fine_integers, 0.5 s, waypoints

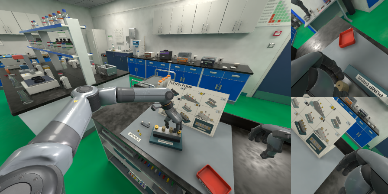R 515 -281 225, 0 0 -100, 100 0 0, 57, tips 17 10 124, 27 83 125, 6 84 125, -16 84 121. L 561 56 121, 2 7 -100, 19 98 8, 26, tips 17 -25 124, 25 -68 124, 6 -68 124, -13 -40 66. Base. Camera 133 37 584, 78 34 -52, 40 -92 0
51517,-28052,22495,22201,22209,-8,5730,1694,983,12371,2689,8345,12462,560,8382,12455,-1590,8389,12115,56089,5579,12099,3037,31083,1198,2583,1708,-2539,12366,2541,-6769,12447,560,-6776,12442,-1311,-4024,6635,0,0,0

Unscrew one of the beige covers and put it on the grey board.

51513,-28133,22459,22210,22217,2,5733,1703,957,12369,2701,8365,12463,560,8343,12462,-1604,8351,12113,56215,5461,11966,18200,24870,1026,1933,1709,-3039,12366,2541,-6369,12447,560,-6276,12442,-1330,-4022,6646,-5,0,4
